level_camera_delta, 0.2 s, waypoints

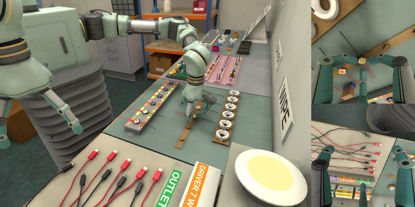R -261 247 309, 0 100 0, 73 0 69, 142, tips 0 -82 147, 71 41 147, -71 41 147. L 125 452 572, 0 100 0, -50 0 -87, 29, tips 0 23 132, 20 -12 132, -19 -11 133. Base. Camera 470, -3 56 83, 100 6 0

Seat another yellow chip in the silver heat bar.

R500500500500500500500 L501509500500500500500t500500500i500500500m500500500 B500500500
